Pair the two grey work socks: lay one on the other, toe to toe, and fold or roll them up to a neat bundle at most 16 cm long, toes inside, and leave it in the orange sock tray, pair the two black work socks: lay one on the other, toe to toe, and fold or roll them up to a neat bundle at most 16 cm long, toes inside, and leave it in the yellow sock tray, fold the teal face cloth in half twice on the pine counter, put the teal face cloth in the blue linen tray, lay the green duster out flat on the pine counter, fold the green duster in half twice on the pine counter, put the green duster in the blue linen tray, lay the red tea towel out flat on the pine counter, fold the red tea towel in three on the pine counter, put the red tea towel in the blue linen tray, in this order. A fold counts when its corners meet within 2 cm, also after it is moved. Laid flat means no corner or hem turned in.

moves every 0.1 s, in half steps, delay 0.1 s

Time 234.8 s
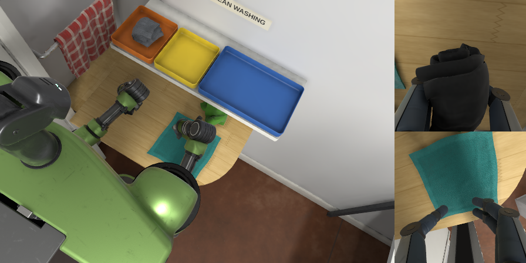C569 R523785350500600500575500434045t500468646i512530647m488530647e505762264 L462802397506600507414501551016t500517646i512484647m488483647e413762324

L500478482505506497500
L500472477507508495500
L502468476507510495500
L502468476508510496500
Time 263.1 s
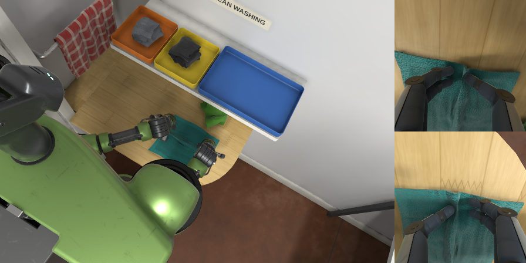C569 R549818341500600499467499406021t500483641i512521644m488521644e497752253 L504818368500600500546500589017t500516641i512482644m488482644e416754323

Rm500499502 Lt500502502i500500501m500500501
Rt500497501i500502501m500501501 Lt500504502i500498501m500498501
R498504499t500493502i500505502m500505501 Lt500508502i500494502m500494502
Rt500491502i500507502m500507501 Lt500510502i500492502m500492502
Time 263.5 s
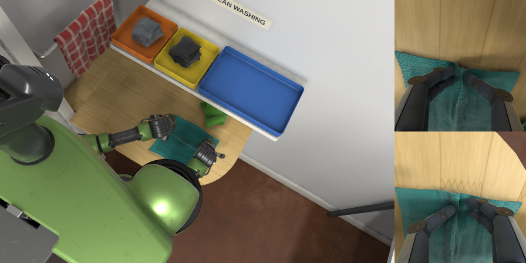C569 R549818341500600499467500406021t500481643i512520645m488520645e497752253 L504818368500600500546500589019t500518643i512482644m488482645e416754323

Rt500492502i500507502 Lt500509502i500492502m500492502
Rt500493502i500507502m500506502 Lt500507502i500492502m500492502
Rt500497501i500503501m500503501 Lt500502501i500497501m500497501
Rt500503499i500498500m500498500 Lt500497499i500502500m500502500
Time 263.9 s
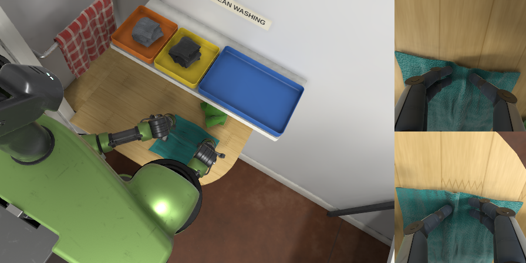C569 R549818342500600500467500406031t500475645i512523646m488524646e497752253 L505818368500600500546500589033t500526645i512476646m488477646e416754323

Rt500508498i500494499m500494499 Lt500492498i500506499m500506499
Rt500511497i500492498m500492498 Lt500489497i500508498m500509498
Rt500512497i500491498m500491498 Lt500488497i500509498m500509498
Rt500514495i500489497m500489497 Lt500487495i500511497m500511497
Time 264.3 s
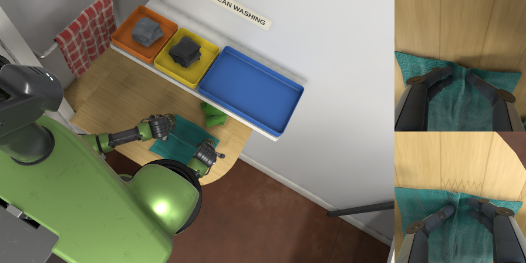C569 R549818341500600500467500406022t500481643i512520645m488520645e497752253 L504818368500600500546500589023t500520644i512480645m488480645e416754323

Rt500512496i500490498m500489498 Lt500489496i500510498m500510497
Rt500508498m500492499 Lt500493498i500507499m500508498
Ri500494499 Lm500506499
Ri500494499 Li500505499
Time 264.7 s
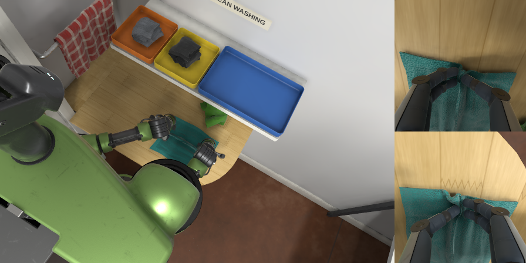C569 R549818341500600500467500406004t500491641i512512644m488513644e497752253 L505818368500600500546500589004t500510641i512489643m488489643e416754323

Rt500506498i500493498m500493498 Lt500493498i500506498m500507498
Rt500508497i500491497m500491497 Lt500490496i500509497m500509497
Rt500511495i500489496m500488496 Lt500487494i500511496m500511496
Rt500518490i500483492m500482492 Lt500481490i500516493m500517493
Rt500519489i500482492m500482492 Lt500480489i500517493
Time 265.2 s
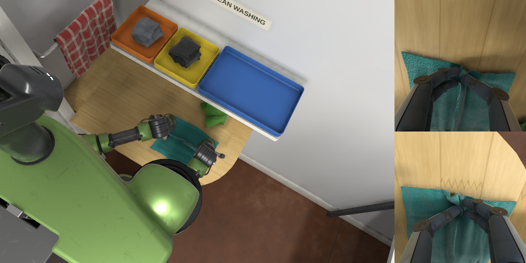C569 R549818341500600500467500406002t500492641i512511644m488511644e497752253 L505818368500600500546500589002t500509641i512490644m488491644e416754323

Rt500519489i500482492m500482492 Lt500480489m500517493
Lt500479489i500517492m500517492
hold
Ri500482492 Li500517492m500517492
Lt500479488m500518492
hold
Rt500520490
hold
Rt500520489 Lm500518491
Ri500481491m500481491
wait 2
R500498497 L498496499
R500490497 L498488499
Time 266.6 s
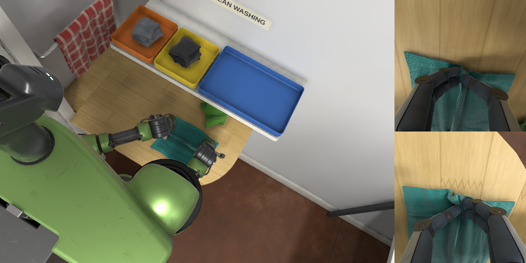C569 R549818341500600500467500406001t500493641i512510644m488511645e497752253 L504818368500600500546500589000t500509642i512491644m488492644e416754323

R500478497 L498476499i500518491
R500466497 L498466499
R498454499 L498454499
R497444497 L496446499
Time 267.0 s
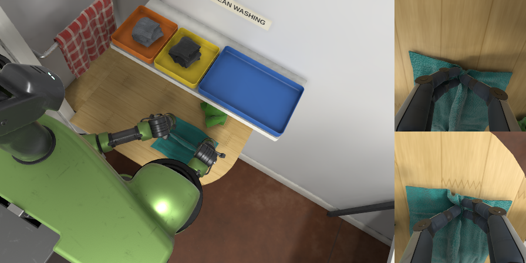C569 R549816341500600499467499406000t500493641i512510644m488510644e497752253 L505816368500600500546500589000t500508641i512492644m488492644e415754323

R497440497 L498440499
R498436496 L496436499
R500436497 L497436497
R500436497 L497436497
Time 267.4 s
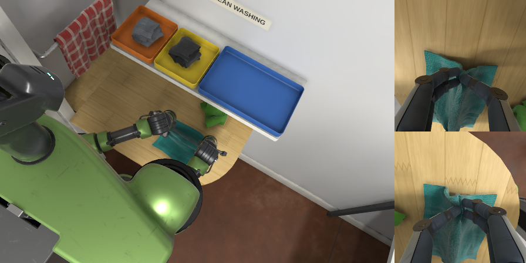C569 R549807341500600499467500406000t500493641i512510644m488510644e496752252 L504807368500600500546500589000t500508641i512492644m488492644e415754323

R498436496 L495438496
R497440495 L495440496
R496444492 L495444493
R493450489 L492448491
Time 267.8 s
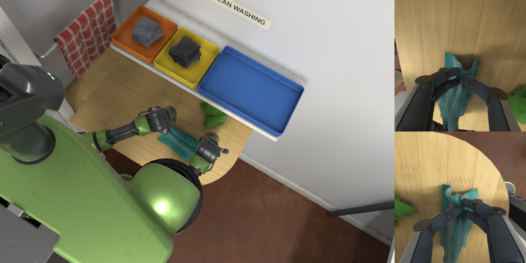C569 R549796341500600500467500406000t500493641i512510644m488510645e496752252 L504796367500600500546500589000t500508641i512492644m488492644e415754323

R490452481 L488452483
R484454472 L483456473
R477458461 L475460461
R474464453 L471464453
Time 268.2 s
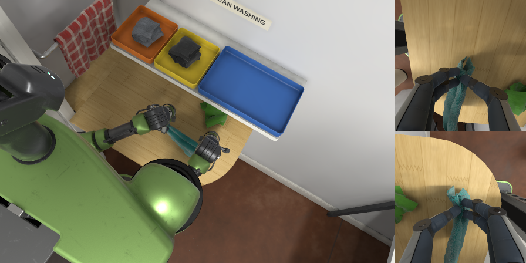C569 R548790339500600500467500406000t500493641i512510644m488510645e496752251 L503790365500600500546500589000t500508641i512492644m488492644e415754323

R470474448 L469474449
R470482448 L469482449
R469490449 L469490449
R471496450 L469496449
